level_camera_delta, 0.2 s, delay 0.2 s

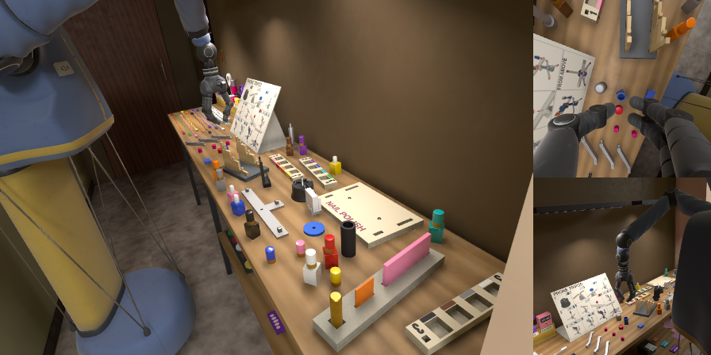R -242 327 1266, 0 100 -1, -79 -1 -61, 20, tips 0 -22 177, 15 20 178, -15 20 178. Base. Camera 1323, -6 45 89, 99 13 0

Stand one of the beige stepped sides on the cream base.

R500500499500500500501t500500500i500501500m500501500 B525396508
